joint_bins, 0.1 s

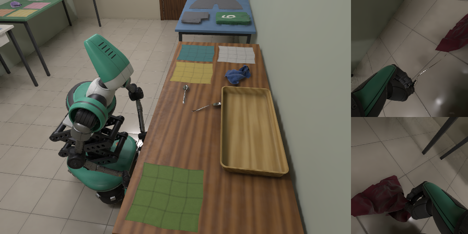R joints 2 16 -15 85 -16 -50 101, 323 -257 171, -4 32 -95, 35 -88 -31, 0, tips 17 45 121, 22 57 125, 5 52 124, -12 50 122, -27 87 110. L joints 44 32 -81 86 -1 -56 74, 355 105 201, -30 13 -95, -94 11 31, 0, tips 16 -43 123, 20 -56 126, 4 -54 125, -12 -58 122, -28 -52 109. Torso joints 5. Base. Camera 782 -1067 1680, -14 74 -66, 99 15 -3

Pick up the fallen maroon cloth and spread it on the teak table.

128 128 128 128 128 128 128 0 128 128 128 128 128 128 128 128 128 128 128 128 128 128 128 128 128 128 128 128 128 128 0 128 128 128 128 128 128 128 128 128 128 128 128 128 128 128 128 114 120 128
